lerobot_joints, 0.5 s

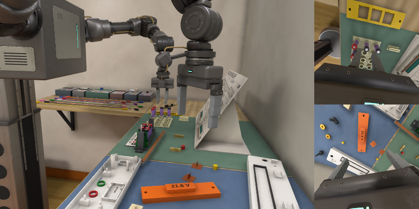R joints 116 33 -129 92 -66 20 116, 570 -320 193, 0 -1 -100, -50 86 -1, 110. L joints 103 37 -122 111 -64 1 63, 481 283 95, 0 0 -100, 99 -15 0, 30. Torso joints 765. Camera 494 -833 337, -3 97 -23, 100 4 3
{"right_j1.pos": 115.5, "right_j2.pos": 32.8, "right_j3.pos": -128.5, "right_j4.pos": 91.7, "right_j5.pos": -65.5, "right_j6.pos": 20.3, "right_j7.pos": 115.8, "right_grip.pos": 100, "left_j1.pos": 102.9, "left_j2.pos": 37.3, "left_j3.pos": -122.1, "left_j4.pos": 111.3, "left_j5.pos": -64.0, "left_j6.pos": 1.2, "left_j7.pos": 62.5, "left_grip.pos": 27, "t1.pos": 765.0}

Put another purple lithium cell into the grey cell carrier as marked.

{"right_j1.pos": 115.5, "right_j2.pos": 32.7, "right_j3.pos": -128.6, "right_j4.pos": 91.6, "right_j5.pos": -65.5, "right_j6.pos": 20.3, "right_j7.pos": 115.7, "right_grip.pos": 100, "left_j1.pos": 101.8, "left_j2.pos": 37.6, "left_j3.pos": -122.3, "left_j4.pos": 110.6, "left_j5.pos": -63.5, "left_j6.pos": 0.4, "left_j7.pos": 62.3, "left_grip.pos": 27, "t1.pos": 765.0}
